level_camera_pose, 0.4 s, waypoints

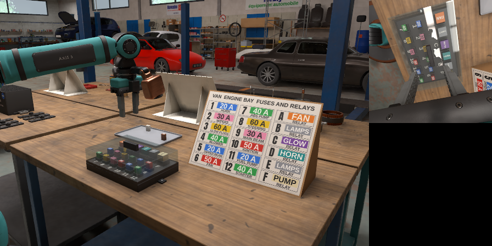R -196 258 1020, -1 100 1, 63 0 77, 50. Base. Camera 483, 0 28 96, 100 1 0
R451565505499600501563500577050 B500500500

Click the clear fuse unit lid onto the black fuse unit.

done
